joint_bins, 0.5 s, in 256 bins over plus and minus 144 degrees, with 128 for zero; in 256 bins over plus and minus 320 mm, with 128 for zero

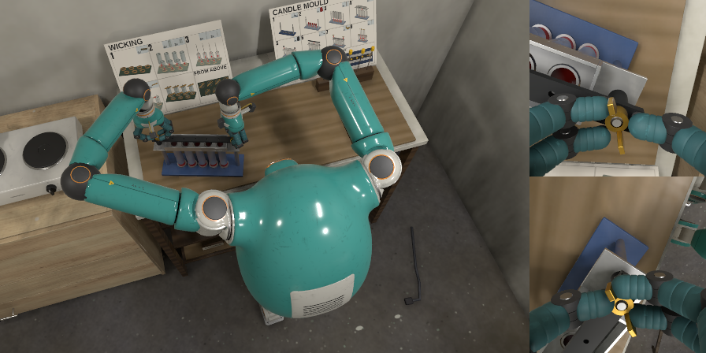R joints 122 24 -79 95 -70 84 77, 342 109 1046, 1 1 -100, -94 -33 -1, 3, tips 0 -11 129, 12 4 129, -12 14 129. L joints 115 94 -94 111 -71 86 130, 414 350 1050, 1 0 -100, -1 100 0, 11, tips 0 16 130, 12 -13 131, -12 -12 131. Torso joints 468. Base. Camera -417 200 2193, 46 -11 -88, -27 -96 -2

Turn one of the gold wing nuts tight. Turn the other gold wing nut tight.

128 128 128 128 128 128 128 0 128 128 128 128 128 127 128 128 128 126 128 130 127 128 128 76 0 128 125 126 128 130 127 128 131 127 128 128 128 128
